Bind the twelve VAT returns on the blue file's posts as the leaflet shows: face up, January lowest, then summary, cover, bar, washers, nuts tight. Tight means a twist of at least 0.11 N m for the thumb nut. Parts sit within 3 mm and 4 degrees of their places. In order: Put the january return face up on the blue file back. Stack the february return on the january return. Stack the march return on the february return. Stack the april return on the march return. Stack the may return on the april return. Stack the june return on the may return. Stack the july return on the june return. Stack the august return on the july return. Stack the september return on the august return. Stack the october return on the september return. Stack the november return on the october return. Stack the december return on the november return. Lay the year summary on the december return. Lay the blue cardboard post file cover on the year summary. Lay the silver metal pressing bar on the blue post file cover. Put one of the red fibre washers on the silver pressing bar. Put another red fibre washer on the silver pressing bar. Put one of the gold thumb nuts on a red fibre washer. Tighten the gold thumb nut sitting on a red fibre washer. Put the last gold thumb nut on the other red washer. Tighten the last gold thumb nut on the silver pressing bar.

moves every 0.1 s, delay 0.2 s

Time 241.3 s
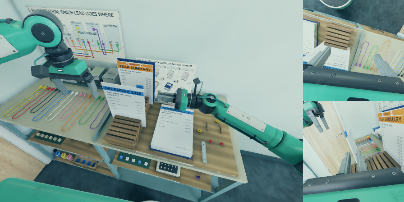C545 R504598354403500523523514596016e628605282 L434580334500600501401500515110e354544291

R489499501504500499500
hold
hold
hold
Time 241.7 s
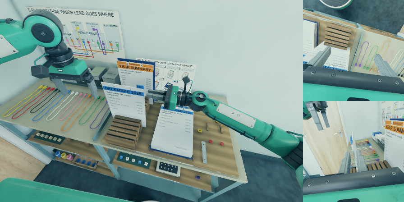C545 R494596354403501523523500597016e623604288 L434580334500600501401500515110e354544290

hold
R496499499
R491499501
R485499503
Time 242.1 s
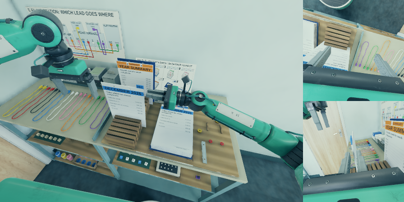C545 R494596354403500523523500597016e623604288 L434580333500600501401500515110e354544290

R482499503
R484499502
R489499501
R495499500
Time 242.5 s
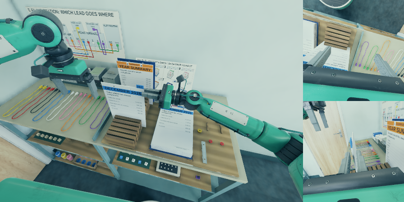C545 R488596356403500523523500597016e619604292 L434580334500600501401500514110e354544290

hold
hold
R501499499501500500484
hold
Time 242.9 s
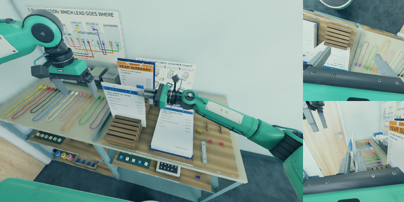C545 R485596356403500523523500597016e616604294 L434580333500600501401500514110e354544290

hold
hold
R502498498
R504492498
R508483497
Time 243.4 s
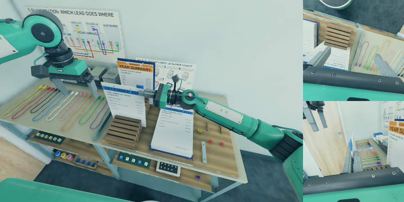C545 R485596356403500523523500597004e616604294 L434580333500600501401500515110e354544290

R520475493e518481496
R532473490e526483487
R543479488
R550487486
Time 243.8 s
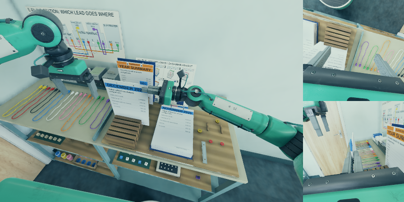C545 R491589355403501523523500597004e621598294 L434580333500600501401500514110e354544290

R552494486
R552498486
R552499486
R553499486
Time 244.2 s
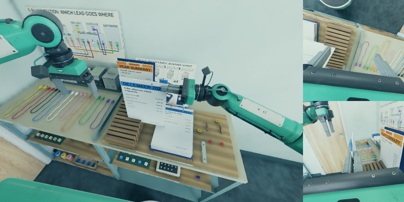C545 R512585350403501523523500597004e635595281 L434580333500600501401500515110e353544290

R553499486
R550500489499500502500e519497464
R540500503493500503500e511495481
R528500518487500504500
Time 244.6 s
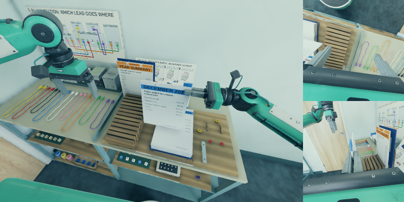C545 R535585344403501523523500597004e646597263 L434580334500600501401500515110e353544290

R519501527484501505500
R515502529483501505500
R515502527483501505500
R515505526483501505500
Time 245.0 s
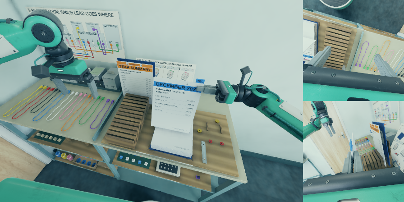C545 R547585352403501523523521595004e648594260 L434580334500600501401500514110e353544291

R514509525482501505500
R514511525482501504500
R513514523483501504500
R512516522483501505500
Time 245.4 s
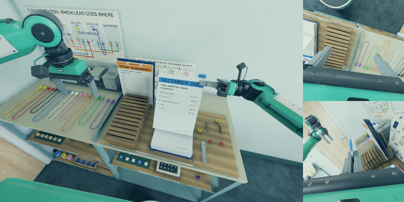C545 R553589364403501524521548585004e646593267 L434580334500600501401500515110e353544291

R509520520482501505500
R507522518482501505500
R505524516482501505500
R505525515482501504500e489502515
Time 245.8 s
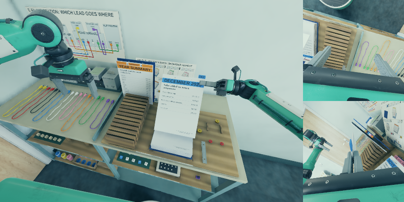C545 R558597374403502524518570569004e642594272 L434580333500600501401500515110e353544290

R504527512482501504500
R503528510482501505500
R502531507482500505500
R502532505482500505500
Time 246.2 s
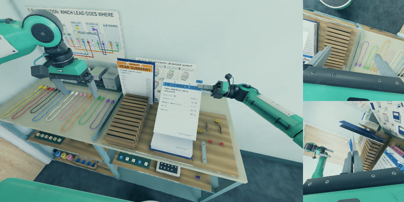C545 R560609381403503524514587547004e638595278 L434580333500600501401500515110e353544290

R501533502482501504500
R500534499482501504500
R500534495482501505500
R499535493482501505500
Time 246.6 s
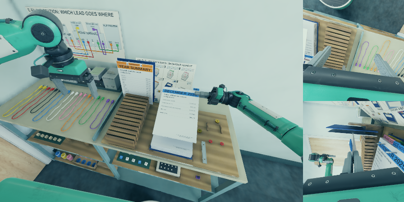C545 R561624383403503524509597522004e633600281 L434580333500600501401500515110e353544290

R499533492483500504500
R499530492485500504500
R499521493489500503500e493506504
R499512495493500502500
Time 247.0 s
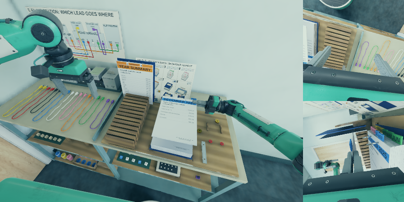C545 R560639380403504524503600496004e629605281 L434580333500600501401500515110e353544290

R500504497496500501500
R500501498
hold
hold
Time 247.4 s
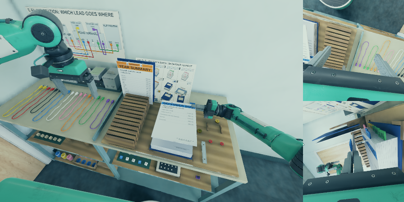C545 R560645379403504523501599487004e628607281 L434580333500600501401500514110e353544290

R500498499499500502500
hold
R500499499
R499501499500501500500
R499504499
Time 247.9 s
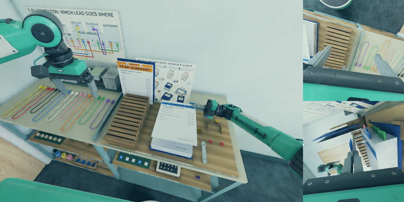C545 R560645379403503523500599486004e628607282 L434580333500600501401500514110e353544290

R500507499
R500509499
R500509500
R500508500
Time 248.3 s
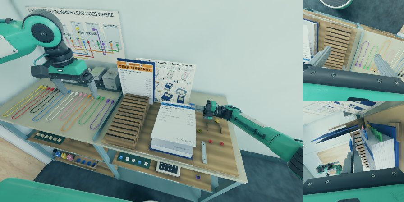C545 R560647379403504524501599487004e627608282 L434580333500600501401500515110e353544290

R500507499
R500505498
R500502496501500500500
R500500496505500499500
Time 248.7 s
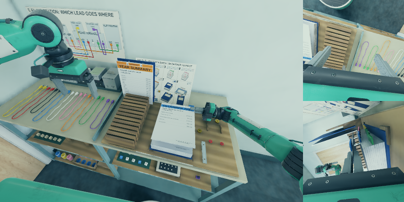C545 R560651379403504524501599487004e625610283 L434580333500600501401500514110e353544290

R500500498510500498500
R500500499509500499500
R500499499504500500500
hold
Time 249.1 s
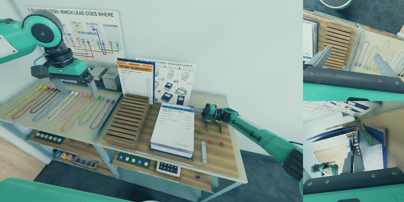C545 R560653379403504525503600495004e625611281 L434580333500600501401500515110e353544290

hold
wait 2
R499498498
R499498498500500501500
hold
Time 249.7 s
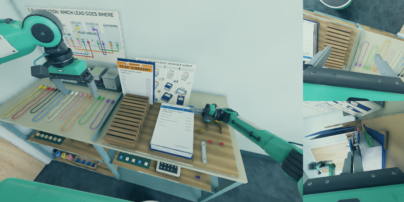C545 R560653379403504525504600499004e624611282 L434580333500600501401500514110e353544290

hold
R500499498500500500510
R500499498500500500509
hold
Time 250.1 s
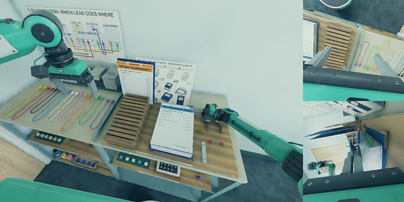C545 R560653379403504525504600500004e624612281 L434580333500600501401500515110e353544290

hold
R502498499
R505496498
R512496496
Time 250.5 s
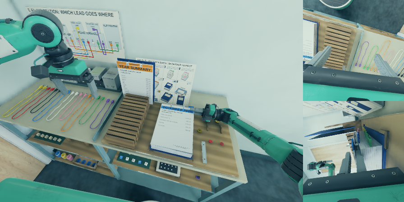C545 R560653379403504525504600500013e624612281 L434580333500600501401500515110e353544290

R519497494
R520498494
R514498495
R509496496501499500500
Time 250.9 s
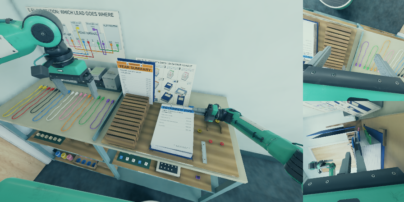C545 R564652378403504525504600500013e627611280 L434580333500600501401500514110e354544290

R505491497503499499500
R503481499506500498503
R502470499510500498500
R496466500514499497500e510487498
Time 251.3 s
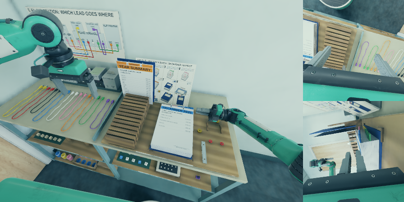C545 R569650377403504524505600502013e629609279 L434580333500600501401500514110e353544290

R485468504517499496500
R476472507518500496500
R472474508518500496500
R472475508518499496500
